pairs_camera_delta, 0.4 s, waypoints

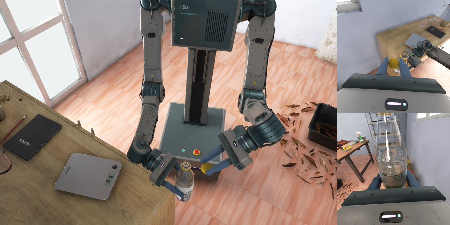R 60 255 965, 82 56 -16, -54 63 -56, 62. L 117 159 827, -78 57 26, -30 -71 64, 31. Camera 982, 0 -67 -74

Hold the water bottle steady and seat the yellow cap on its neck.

R: position x=+57 y=+23 z=-12 rotation rx=-0.4 ry=-1.5 rz=-1.5 grip=-2 | L: position x=+2 y=+2 z=+2 rotation rx=+0.0 ry=+0.1 rz=+0.0 grip=-1
